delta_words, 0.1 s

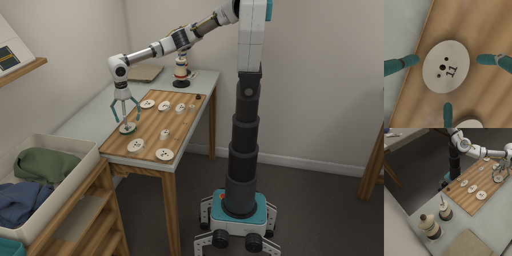R -351 798 1290, 0 100 1, 93 1 -36, 99, tips 0 -56 199, 48 28 200, -48 28 199. Base. Camera 1652, -1 55 84, 100 3 0

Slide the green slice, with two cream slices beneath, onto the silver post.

R down 22 open 1t500500500m499500500 B500500500
